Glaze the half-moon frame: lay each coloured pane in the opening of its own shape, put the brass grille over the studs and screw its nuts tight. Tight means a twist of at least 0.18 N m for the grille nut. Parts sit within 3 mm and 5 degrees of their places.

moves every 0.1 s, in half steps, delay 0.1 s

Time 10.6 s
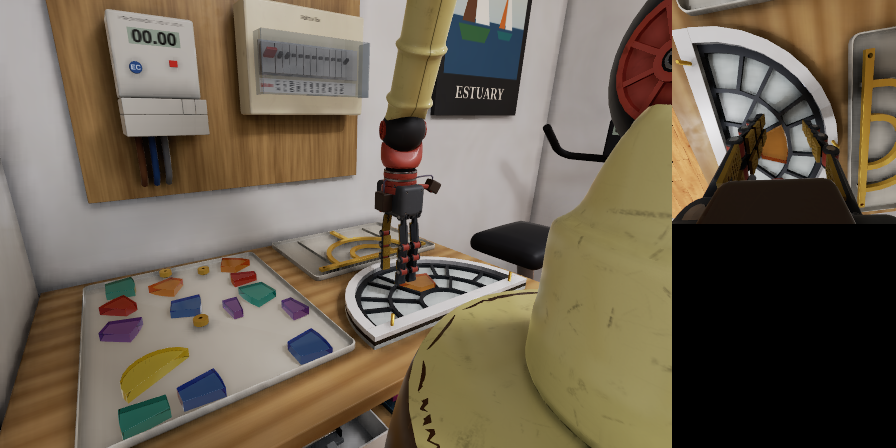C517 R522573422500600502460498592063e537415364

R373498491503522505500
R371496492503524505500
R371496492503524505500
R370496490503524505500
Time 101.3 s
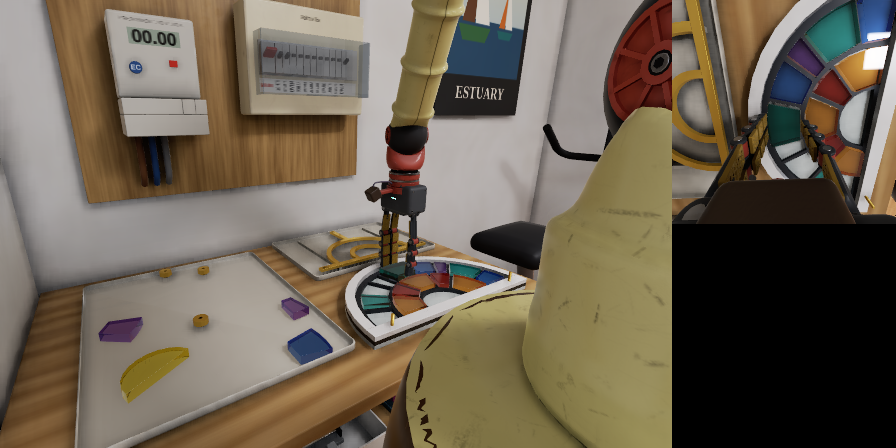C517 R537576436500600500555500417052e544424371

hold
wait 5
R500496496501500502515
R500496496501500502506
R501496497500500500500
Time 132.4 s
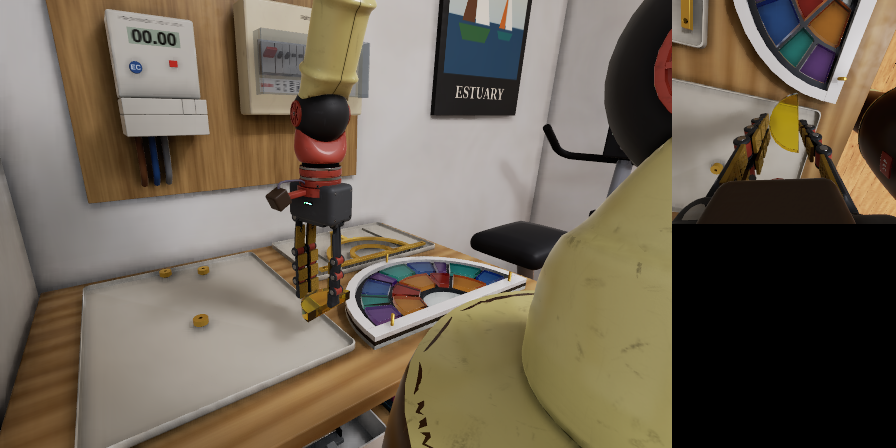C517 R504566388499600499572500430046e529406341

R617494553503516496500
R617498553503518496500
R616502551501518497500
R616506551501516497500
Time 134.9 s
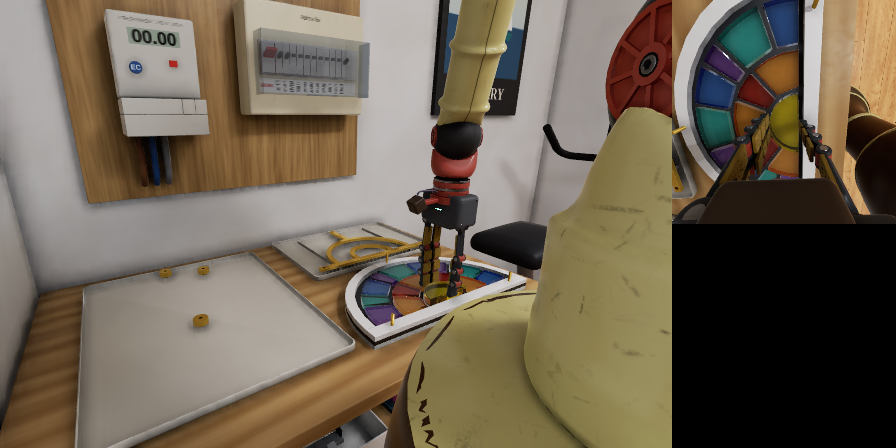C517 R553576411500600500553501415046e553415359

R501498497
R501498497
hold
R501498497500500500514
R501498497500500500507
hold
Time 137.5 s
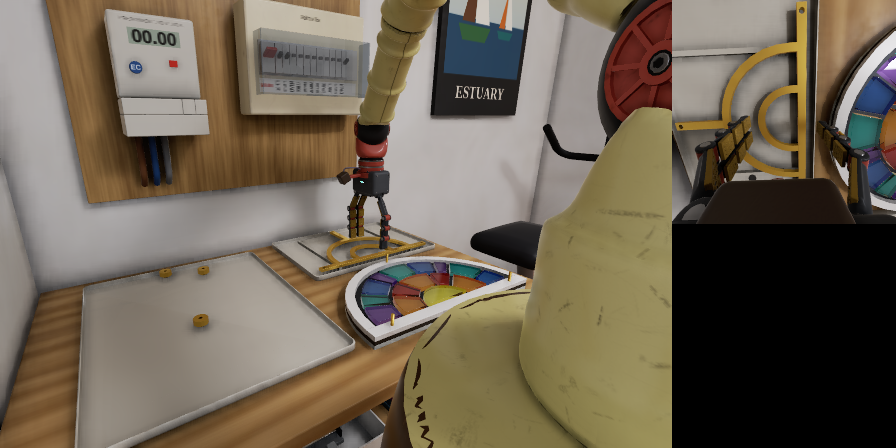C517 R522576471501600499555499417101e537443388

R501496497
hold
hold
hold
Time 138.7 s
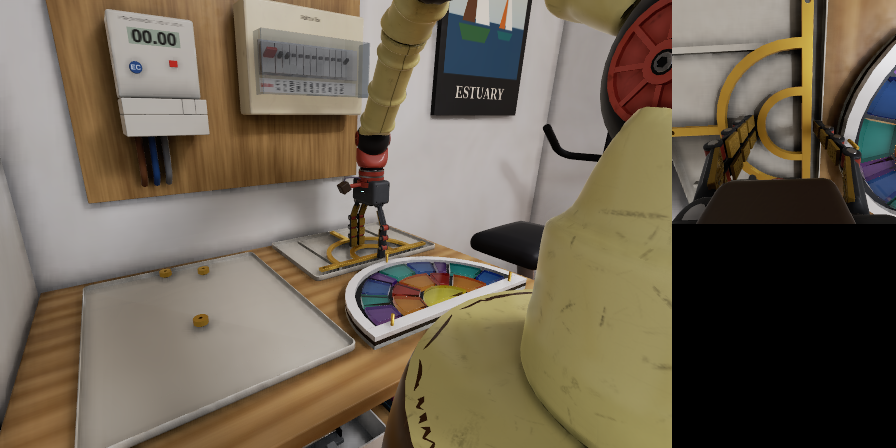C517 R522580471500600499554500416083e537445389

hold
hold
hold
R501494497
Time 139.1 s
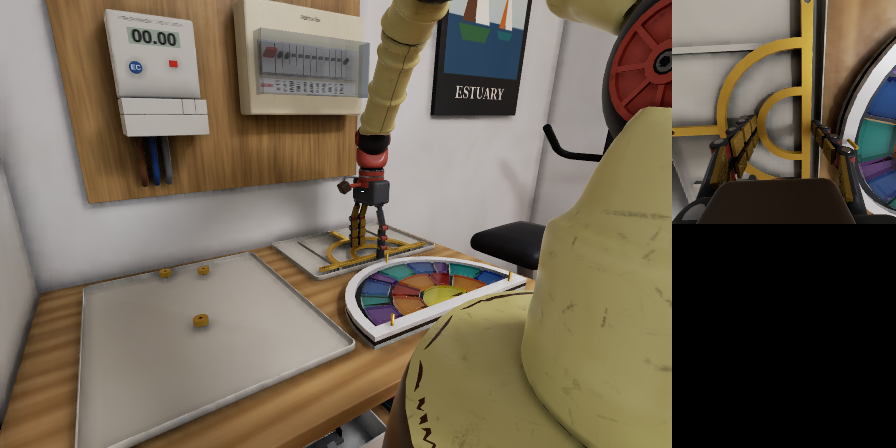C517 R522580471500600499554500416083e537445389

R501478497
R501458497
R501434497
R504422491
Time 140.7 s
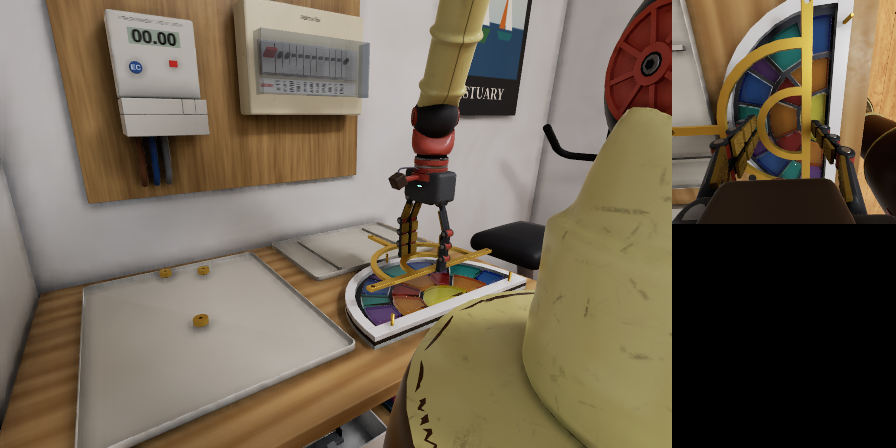C517 R549567419500600500553500415083e552411356

R526504447
R513510470
R505508488
hold
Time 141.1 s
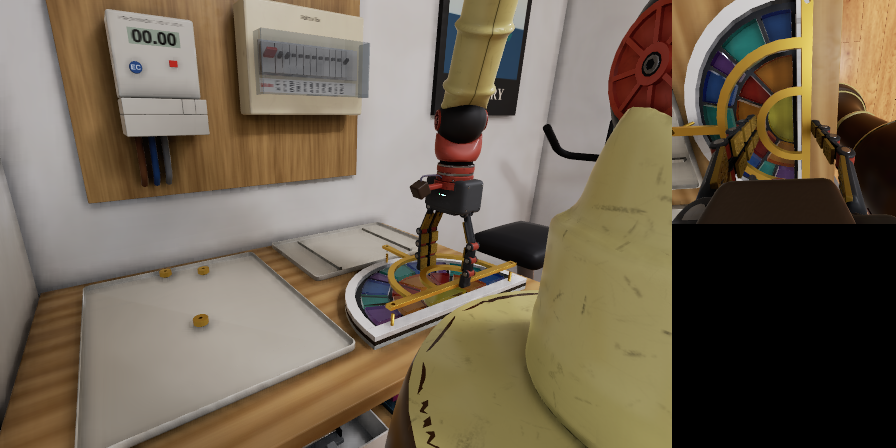C517 R554570409500600499552499415083e553411355

hold
R501490497503500501500
hold
hold
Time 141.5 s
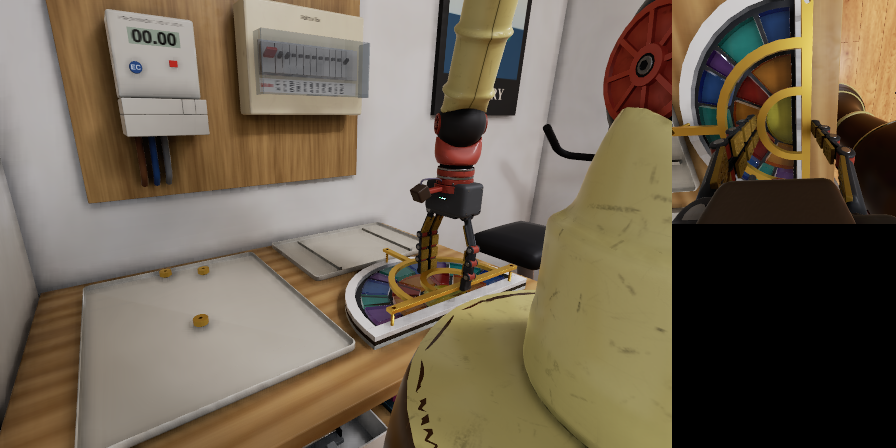C517 R554570409500600500552500415083e554411354

R499496498
R499498498501502502500
R501498497
R501496497
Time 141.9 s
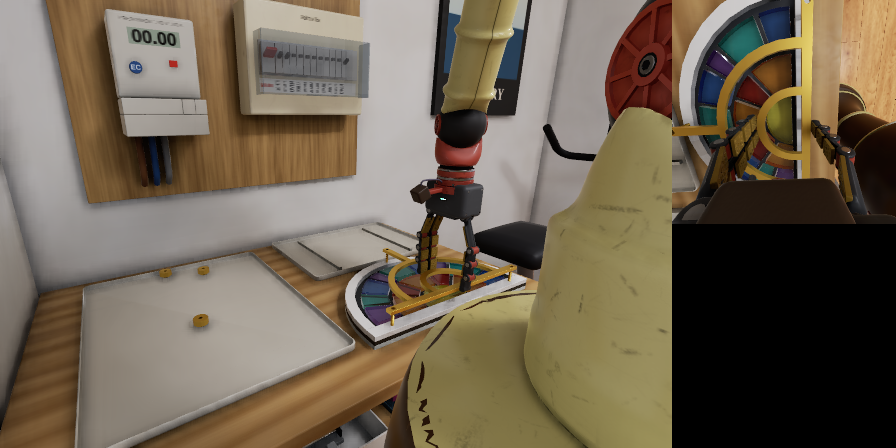C517 R554571409500600500551500414083e554411355

R501496497
R500498496
R501500497
R501500497
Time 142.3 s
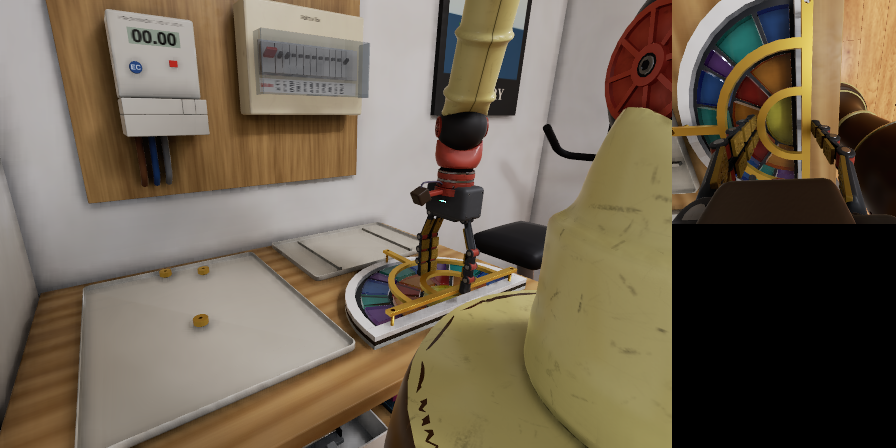C517 R554572409500600500552500414083e554412356

hold
hold
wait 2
R499502498
R499510498
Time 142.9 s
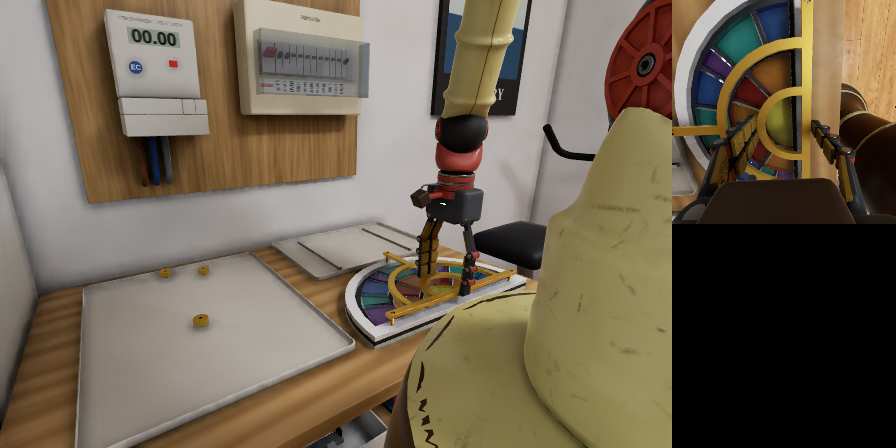C517 R554572409500600500552500414083e554413356

R501516497
R501516497500500500514
R501508497500500500510
hold
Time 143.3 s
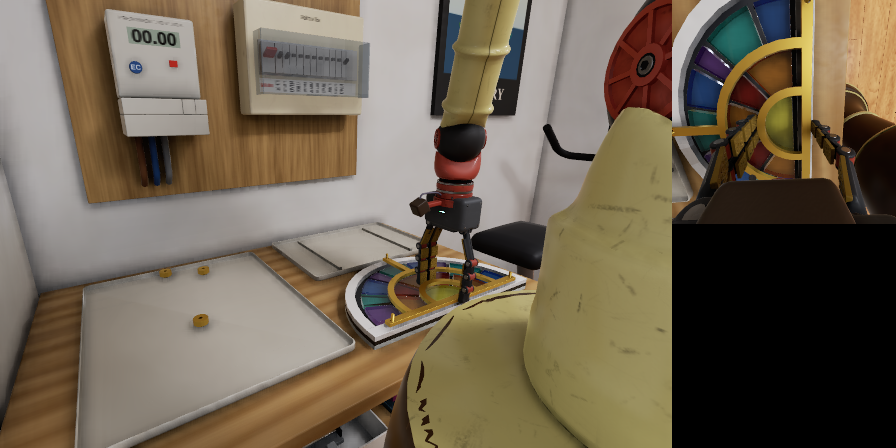C517 R554577409500600499552499414083e554415359

hold
hold
hold
R497494495501498502500
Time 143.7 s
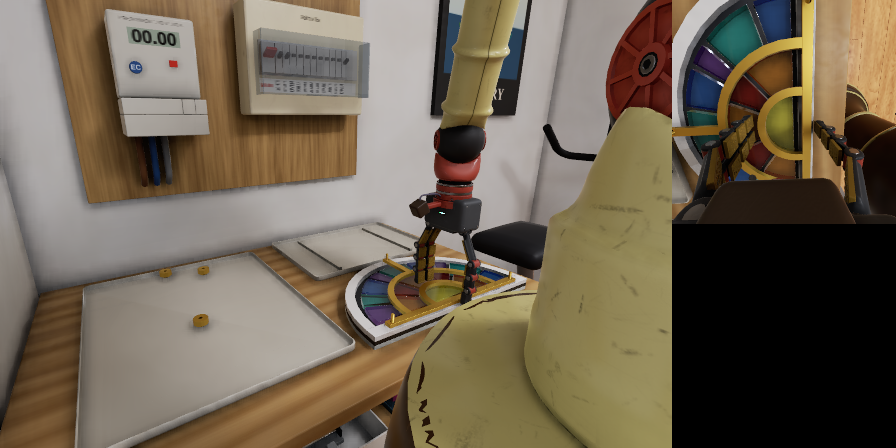C517 R554577409500600499552500414093e554415359

R487478493501492502500
R470462491500482500460
R434464488502460499460
R398482480500438500460
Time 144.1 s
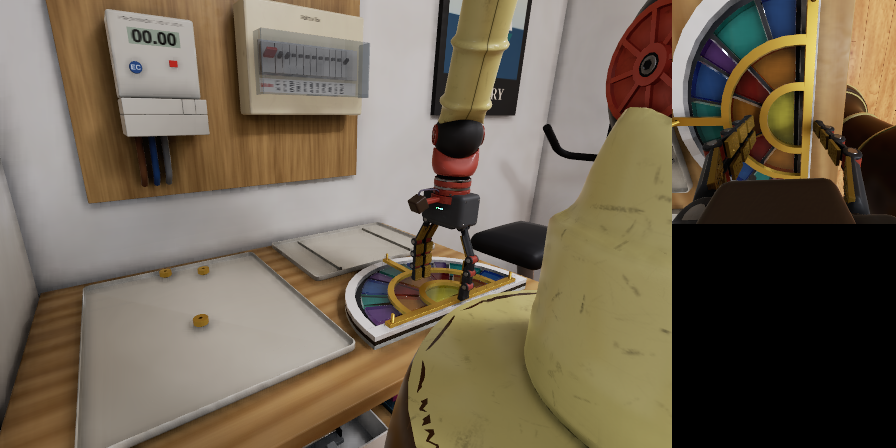C517 R548572408500600500564500423083e550411355

R378494475500424500460
R371498476500420500465
R370498474501420502500
R372498473499420503500
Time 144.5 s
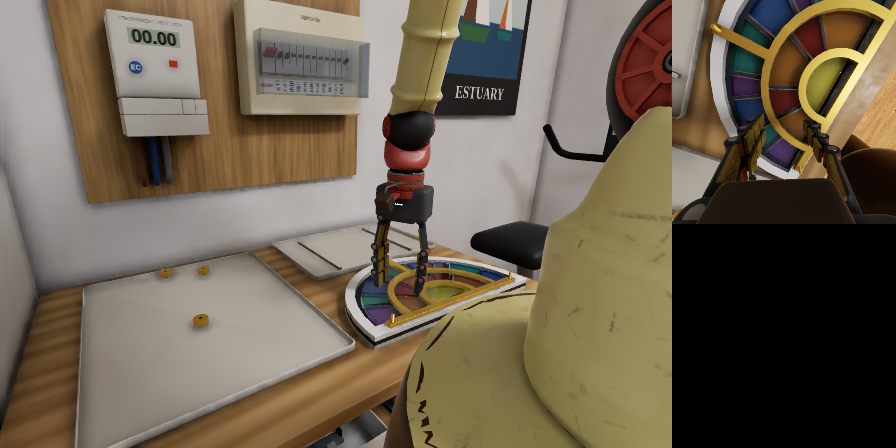C517 R521571403501600500595499468048e536411352

R372496473499420503500
R370498474499420503500
R370498474499420503500
R370498474499420503500
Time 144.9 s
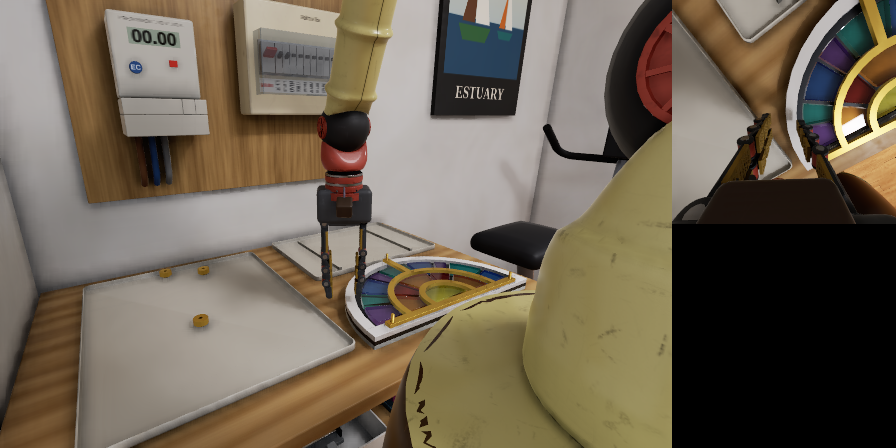C517 R498571398501600500598499518040e521413349

R370496474499420503500
R370496474499420503500
R370498474499420503500
R371500476499420503500
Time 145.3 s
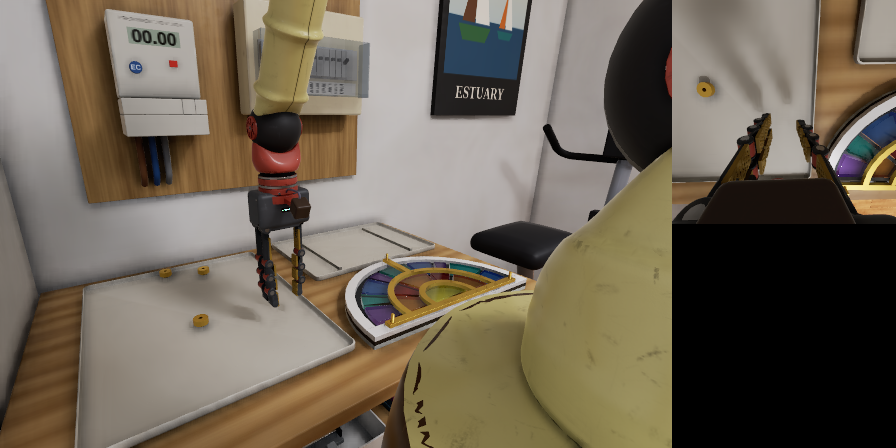C517 R468571392501600500568499574040e507416346

R375502478499424503500
R387506479499430503500
R416514484499446503500
R449520489499466503500
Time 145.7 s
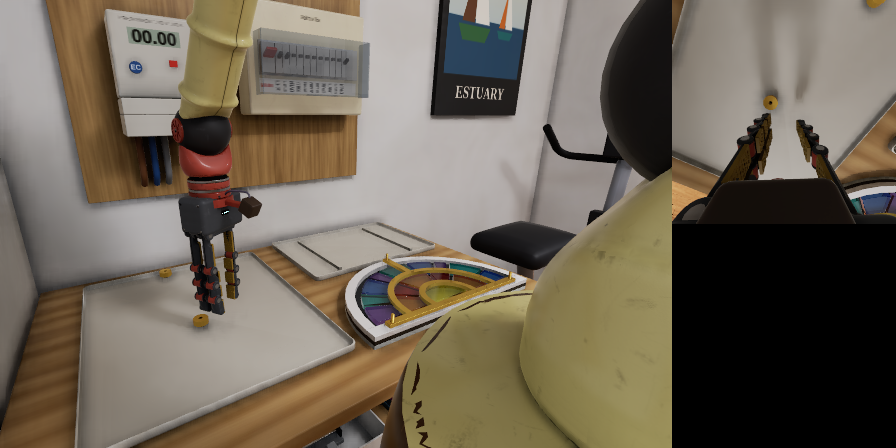C517 R446572389501600500529500596040e495422344

R479516495499484503500
R496504500
hold
hold
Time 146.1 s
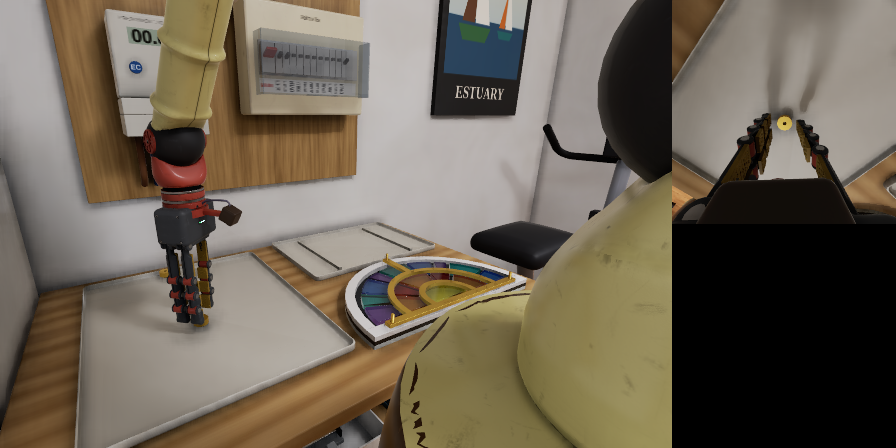C517 R442575388501600500518500598040e493424345

hold
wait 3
R503496501
hold
hold
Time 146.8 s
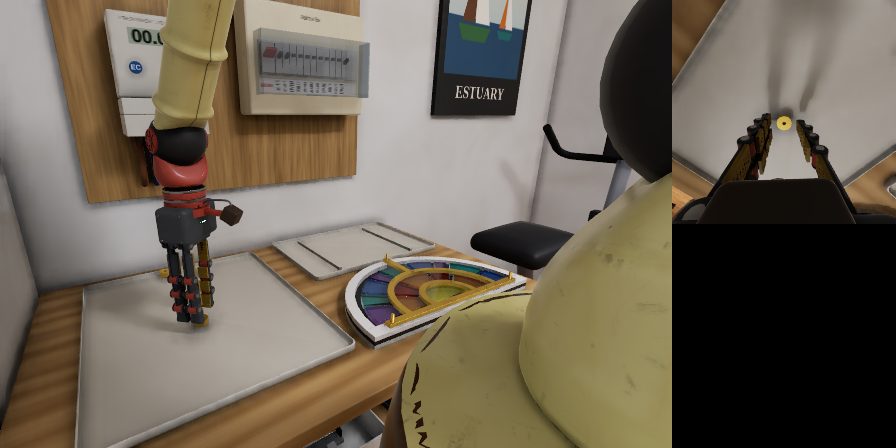C517 R442575388500600500518500598040e493424345

hold
R502498499500480500500
R502502499500462500479
R504510498500464500500
R504518500500478500475
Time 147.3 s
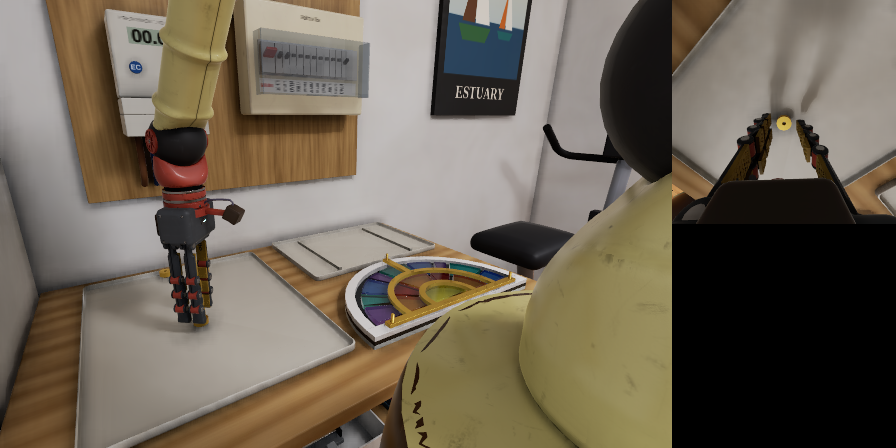C517 R442577388501600500500500600040e492425345

R504514500
hold
R502498499501500502500
hold
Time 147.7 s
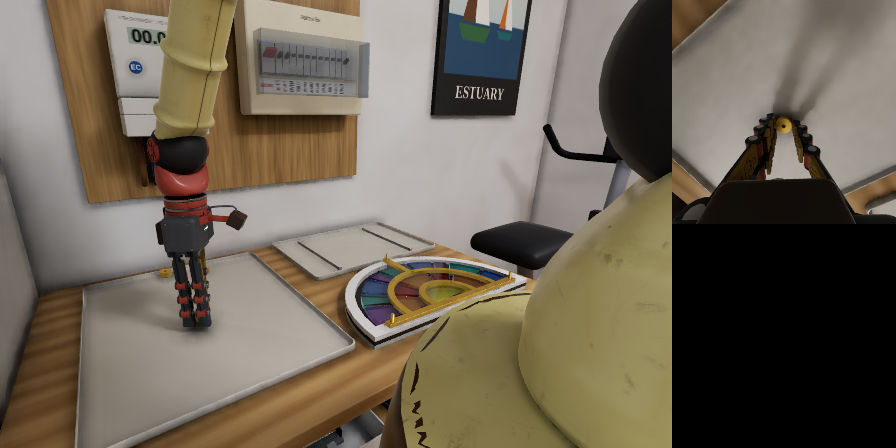C517 R442579388500600500495500600024e492426346

hold
hold
hold
R502492499
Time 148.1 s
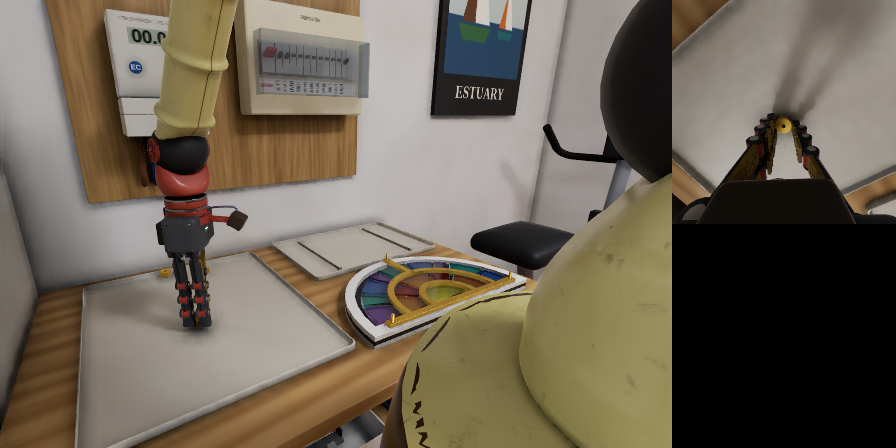C517 R442579388500600500495500600023e492426346

R506470499500498500500
R520448499500490500500
R554444496500472500500
R593456491500452500500
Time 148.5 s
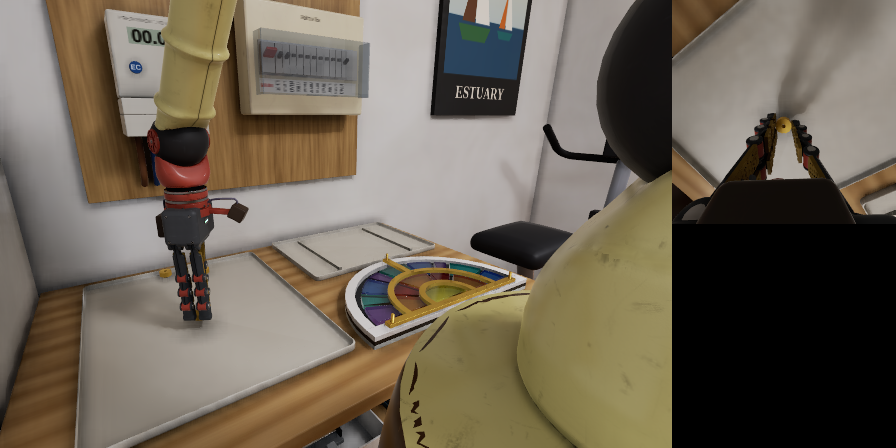C517 R444572388500600500490500600023e497420343

R619474489500438500500
R628484488499434498500
R629492490501432497500
R629494490501430497500
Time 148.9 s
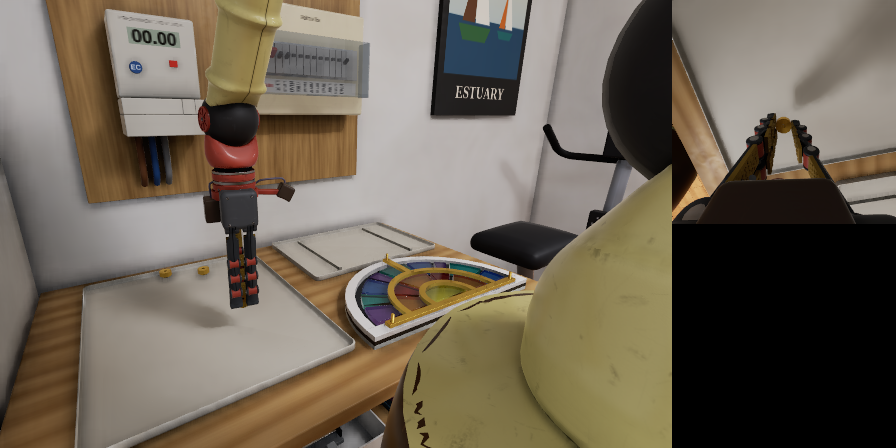C517 R468568385499600500449500586023e511411341

R629494487501430497500
R629494487501430497500
R629494487501430497500
R629494487500430496500
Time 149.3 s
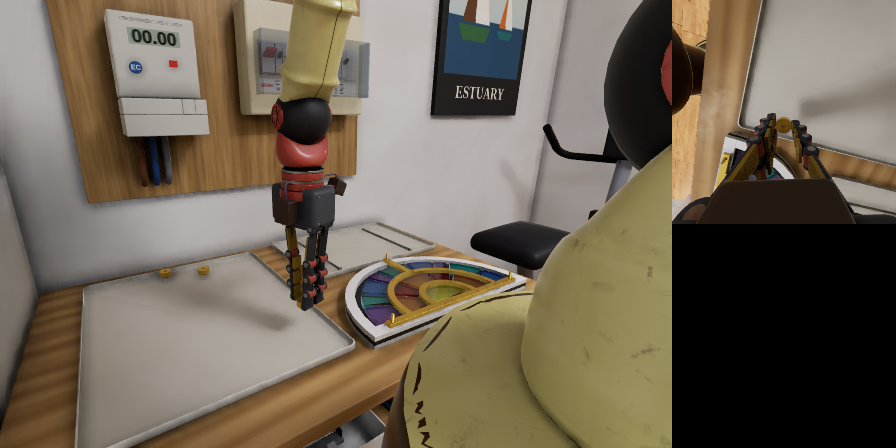C517 R495567383499600500414499550023e526406339

R623494488500434496500
R611494491501440497500
R588496491501452497500
R561498495501466497500
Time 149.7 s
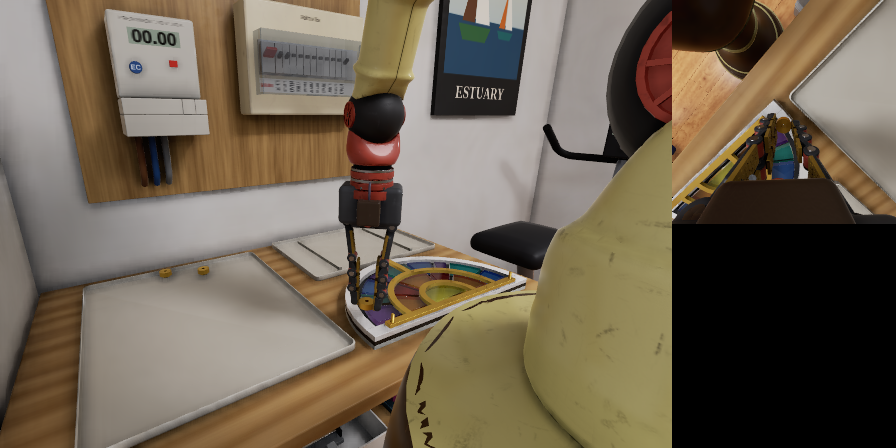C517 R519566381499600500400499507023e537403337

R532500496500482496500
hold
hold
hold
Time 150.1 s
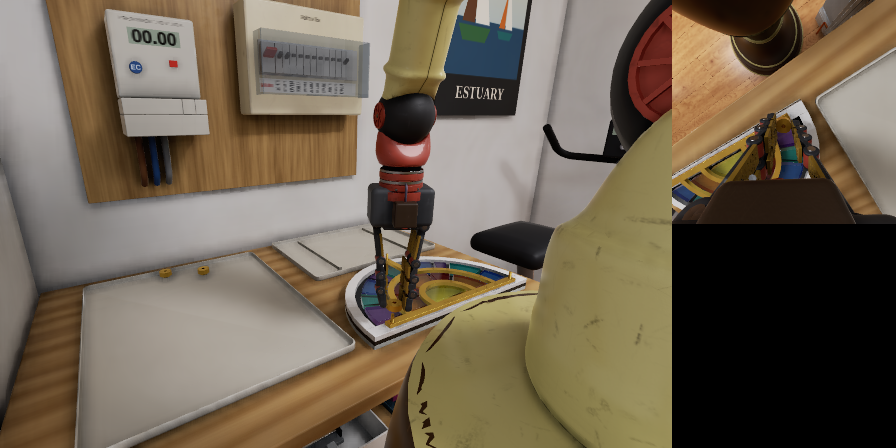C517 R525567381501600500400501496023e538403337

hold
hold
R501496497
hold
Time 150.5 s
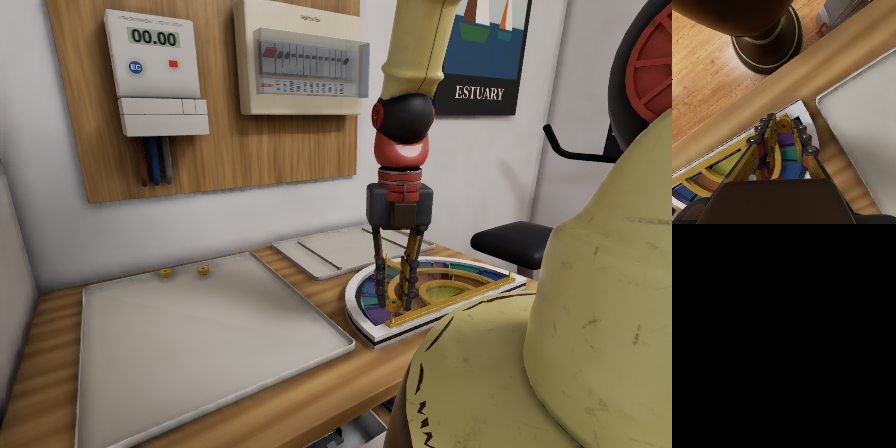C517 R525566381501600500400501496023e539403337

R501496497
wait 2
R501502497
R501506497
R501508497
R500506500
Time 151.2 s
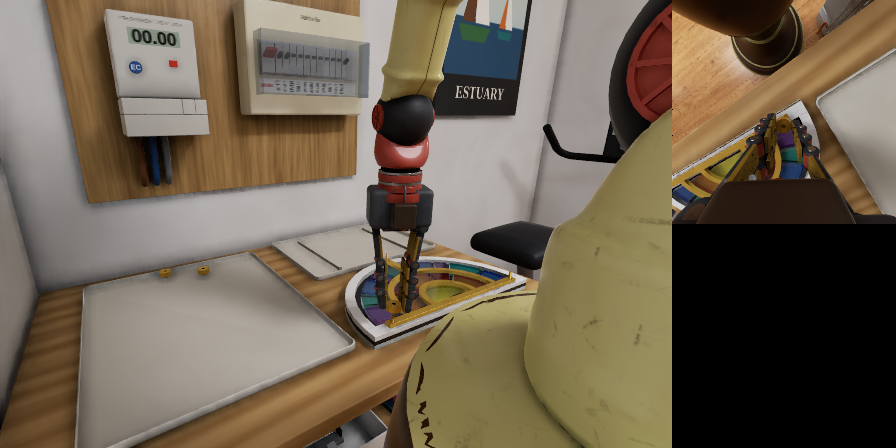C517 R525568381501600500400501496023e538404338

R500508500
R501508497
R501510497501500502500
R501508497
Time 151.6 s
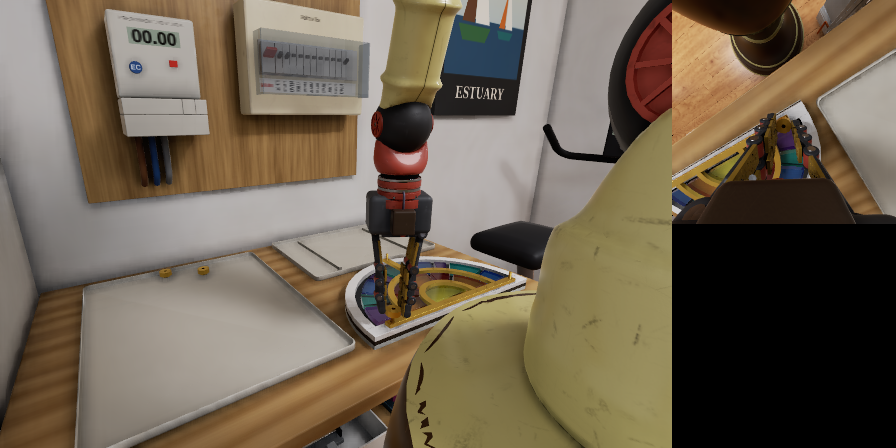C517 R525570381500600500400500496023e538405340

R501504497
hold
hold
R503500496500516500500
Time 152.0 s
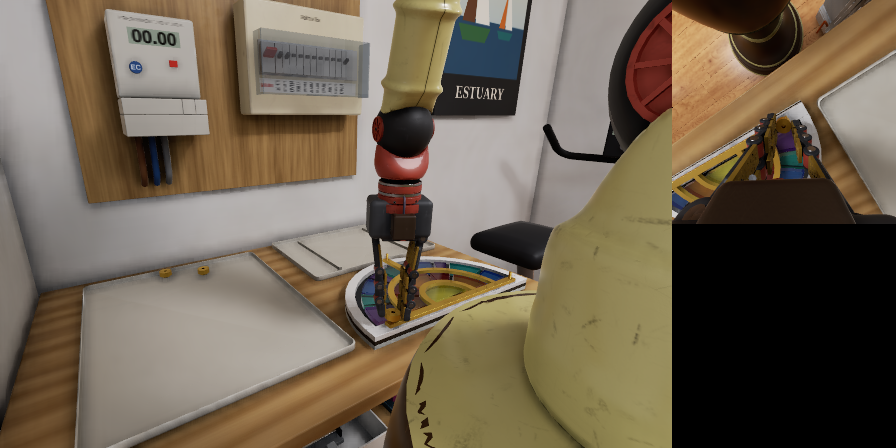C517 R525571381500600500400500497023e538406341

R503500496500538500500
R503500496500570500500
R503500496500594500500
R503500496500608500500
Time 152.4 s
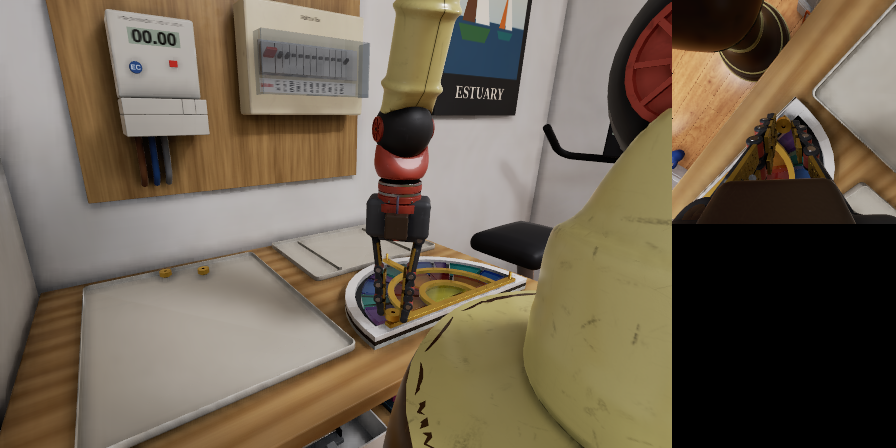C517 R525571381500600500408500539023e538406341

R503500496500612500500
R503500496500614500500
R503500496500614500500
R502500495501612502500
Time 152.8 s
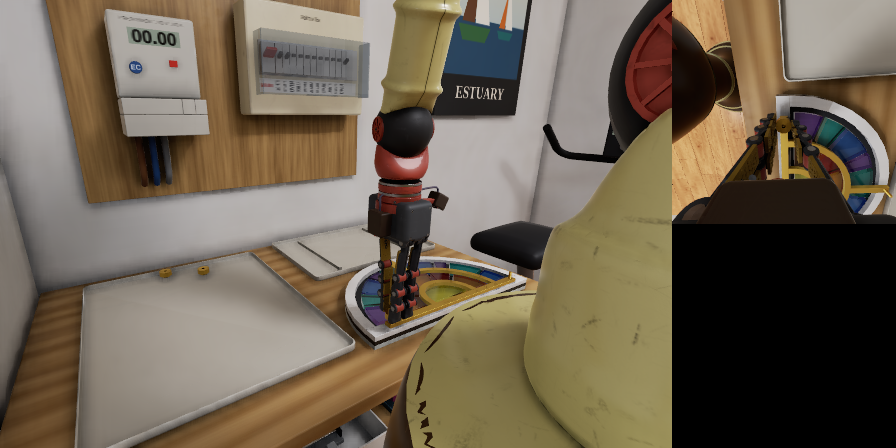C517 R525571381500600500474500597023e538406341

R500500496501612502500
R500498496500614500500
R501498497500614500500
R501498497500612500500
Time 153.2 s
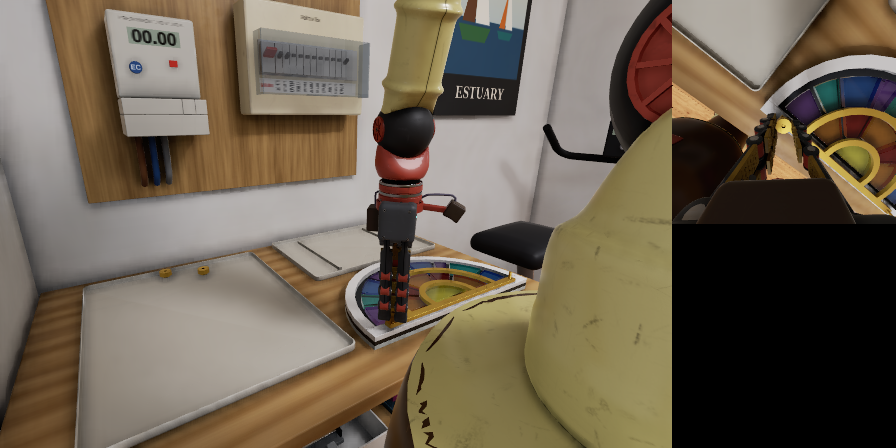C517 R525571381501600500552500586023e538406341

R501498497501612502500
R501498497501612502500
R501498497501612502500
R499498498500610500500
